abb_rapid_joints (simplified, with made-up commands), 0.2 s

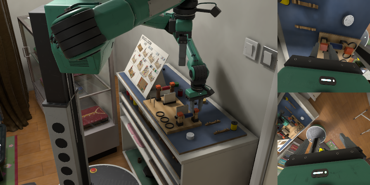R joints 132 61 -110 117 -65 97 -126, 468 -307 559, 0 0 -100, 0 -100 0, 110. L joints 72 26 -105 90 71 -68 10, 554 89 103, 0 0 -100, -88 -48 0, 34. Torso joints 799. Base. Camera 460 -1191 911, -13 86 -49, 99 14 -2
T_ROB_R: MoveAbsJ [132.1,60.8,-109.8,116.6,-64.7,96.9,-126.2], v10, fine, tool0;
T_ROB_R: g_MoveTo 110.0;
T_ROB_L: MoveAbsJ [71.6,25.5,-105.0,90.5,71.4,-68.0,9.8], v10, fine, tool0;
T_ROB_L: g_MoveTo 33.5;
Set_torso [798.8];
Set_base [0.0,0.0,0.0];

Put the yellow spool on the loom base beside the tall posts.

T_ROB_R: MoveAbsJ [132.1,60.9,-109.8,116.7,-64.7,96.9,-126.2], v10, fine, tool0;
T_ROB_L: MoveAbsJ [72.0,25.8,-104.8,91.1,71.6,-68.4,10.0], v30, fine, tool0;
